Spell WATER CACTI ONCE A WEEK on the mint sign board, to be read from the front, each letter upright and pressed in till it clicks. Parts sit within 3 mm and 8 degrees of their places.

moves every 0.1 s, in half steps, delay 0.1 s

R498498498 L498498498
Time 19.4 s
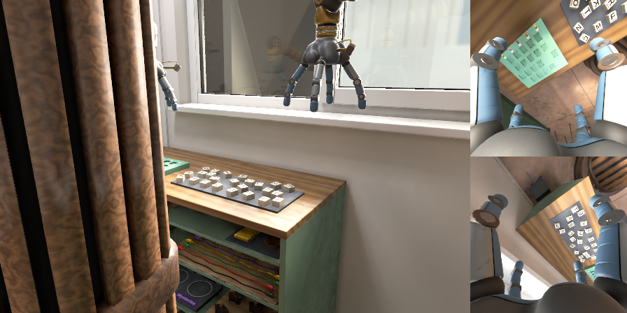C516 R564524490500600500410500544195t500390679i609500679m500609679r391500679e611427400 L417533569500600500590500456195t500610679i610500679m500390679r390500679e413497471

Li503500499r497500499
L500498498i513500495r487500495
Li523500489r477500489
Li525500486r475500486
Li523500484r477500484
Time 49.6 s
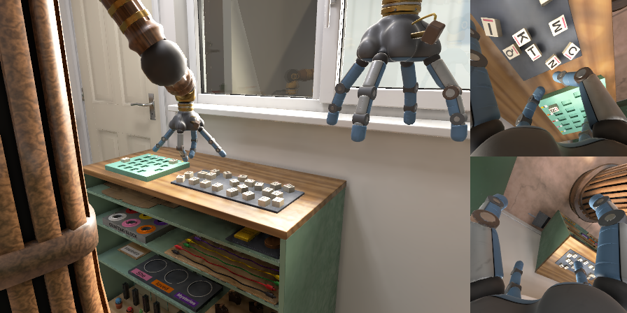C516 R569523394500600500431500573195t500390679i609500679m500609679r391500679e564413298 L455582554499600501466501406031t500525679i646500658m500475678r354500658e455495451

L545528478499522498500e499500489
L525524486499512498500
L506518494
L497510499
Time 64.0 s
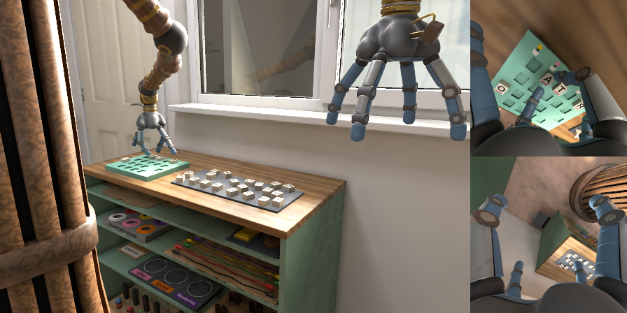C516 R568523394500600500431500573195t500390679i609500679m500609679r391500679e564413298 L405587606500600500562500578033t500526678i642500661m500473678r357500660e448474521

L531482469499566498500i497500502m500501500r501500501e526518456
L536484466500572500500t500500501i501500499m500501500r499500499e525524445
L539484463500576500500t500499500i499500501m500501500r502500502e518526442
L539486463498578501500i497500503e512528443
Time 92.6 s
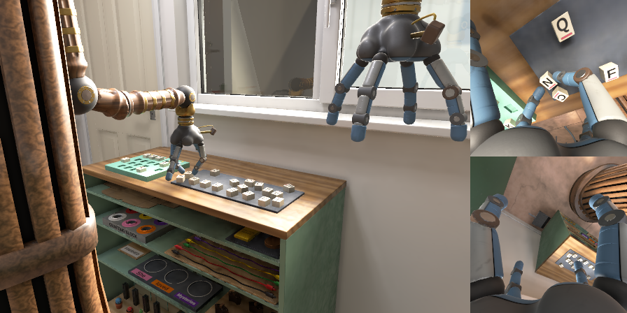C516 R568523394500600500431500573195t500390679i609500679m500609679r391500679e564413298 L453594548500600500594500467031t500525679i646500657m500474679r354500657e395513462

L497500499t500495500
Lt500495500m500505500
Lt500499499m500502499
Lt500497498i497500502m500504498r504500503
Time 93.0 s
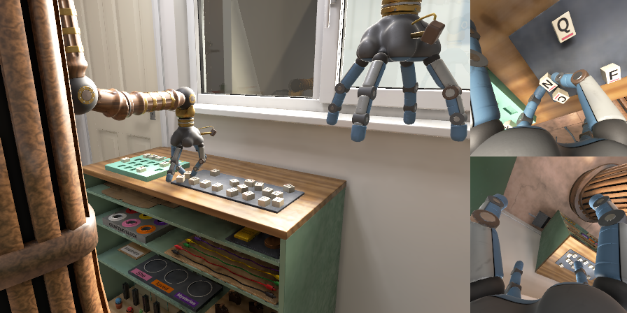C516 R568523394500600500431500573195t500390679i609500679m500609679r391500679e564413298 L453595548500600500594500467023t500521680i646500657m500478679r354500657e394513462

L497496499t500498498i496500504r505500505
L497476499t500496498i494500505m500505498r507500505
L496458502t500496499i493500505r506500505
L486464508i495500504
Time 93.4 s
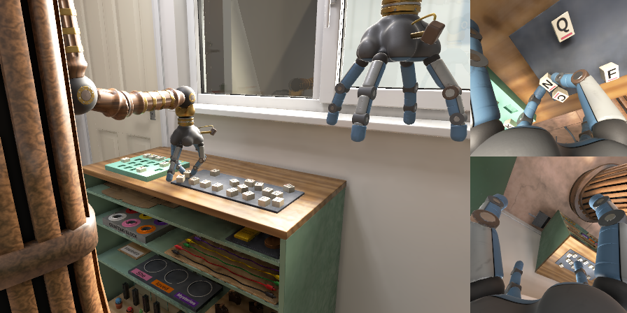C516 R568523394500600500431500573195t500390679i609500679m500609679r391500679e564413298 L453593548500600500594500467023t500520679i643500661m500478679r359500661e394513462

L474476515498504501500i496500503r503500502
L453484526498506501500
L434486539500508500500
L412490548500510500500
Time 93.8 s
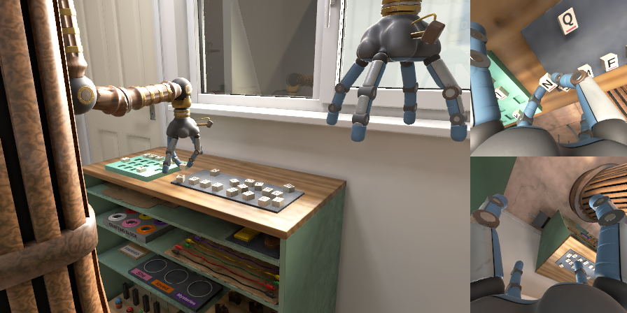C516 R568523394500600500431500573195t500390679i609500679m500609679r391500679e564413298 L447586552500600500593500464022t500520679i637500665m500478679r364500665e394513462

L402494554500512500500
L399496558501512502500
L399496558503512505500
L398494559504512507500
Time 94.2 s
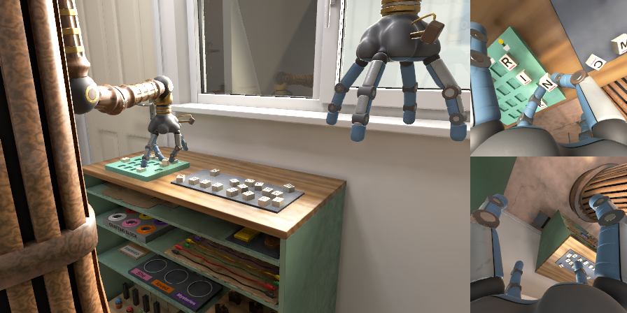C516 R568523394500600500431500573195t500390679i609500679m500609679r391500679e564413298 L427585563500600500590500456022t500520679i636500665m500478679r364500665e395513464

L398494559504512507500e543494529
L398496559507512508500e549492535
L403498556507512508500e546490541
L410500552505510509500e537488546
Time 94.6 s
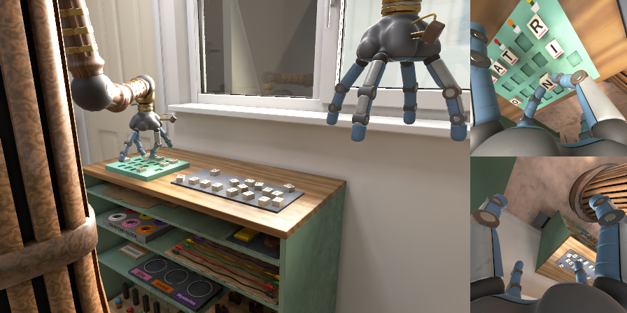C516 R568523394500600500431500573195t500390679i609500679m500609679r391500679e564413298 L405584577496600502585505447022t500520679i636500665m500478679r364500665e404512471

L420504546505508509500
L441508535506506506500
L462512523504504503500
L481514511
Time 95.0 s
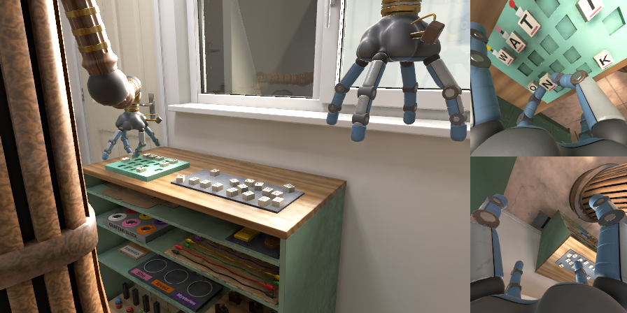C516 R568523394500600500431500573195t500390679i609500679m500609679r391500679e564413298 L388585586493600505581509442022t500520679i636500665m500478679r364500665e410510480

L495512503
L499506498501500502500
hold
L498500501
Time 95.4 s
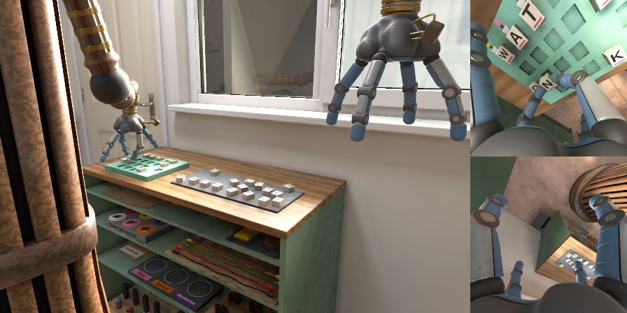C516 R568523394500600500431500573195t500390679i609500679m500609679r391500679e564413298 L386587588492600506580510441022t500520679i636500665m500478679r364500665e411509482

hold
L497502499
L497512499
L497522499
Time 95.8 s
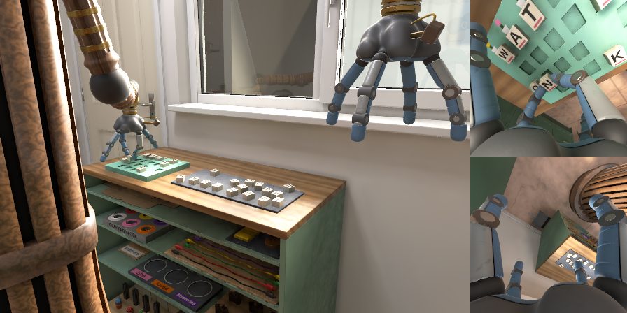C516 R568523394500600500431500573195t500390679i609500679m500609679r391500679e564413298 L386588588492599506580510441022t500520679i636500665m500478679r364500665e411509482

L497520499
L498514501
L498510501
L499508498
